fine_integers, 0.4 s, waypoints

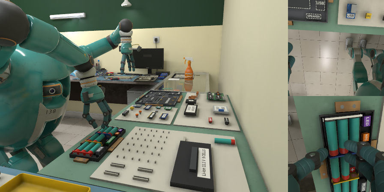R 410 -101 48, 21 -1 -98, 98 -2 21, 24, tips 0 -21 145, 12 20 146, -12 20 147. L 367 313 203, 0 0 -100, 0 -100 0, 126, tips 0 75 145, 12 -74 147, -12 -74 147. Base. Camera 778 -735 327, -28 93 -24, 96 28 -2
40982,-10120,4769,21359,20825,2142,2411,0,-2094,14510,1152,2036,14646,-1151,2020,14664,36744,31265,20326,31411,13,-3,12610,0,7514,14545,1152,-7406,14654,-1151,-7406,14654,0,0,0

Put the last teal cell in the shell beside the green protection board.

47642,-10312,7961,16180,26076,1604,2400,0,-2070,14497,1151,1997,14638,-1151,1961,14661,36741,31259,20330,31413,13,-1,12610,0,7514,14545,1152,-7406,14654,-1152,-7406,14654,4,2,0
